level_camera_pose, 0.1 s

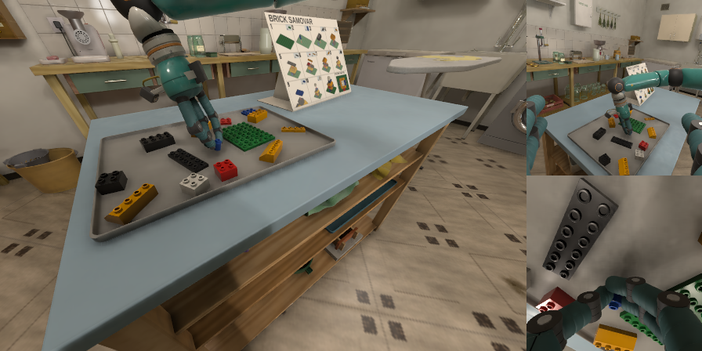R -109 168 336, 33 94 -13, 1 13 99, 0, tips 0 -9 145, 12 0 144, -12 13 147. L -319 -154 -21, 29 7 95, 96 -4 -29, 126, tips 0 75 145, 12 -74 147, -12 -74 147. Base. Head -46 38. Camera 981, 0 61 79, 100 0 0
R473542334533594487501513599000t500500500i500500500m500500500 L420461245529507595596496471126t500500500i500500500m500500500 B500500500 E500500

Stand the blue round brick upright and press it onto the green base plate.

R473544334533594487501513599000t500509496i500498499m500485494
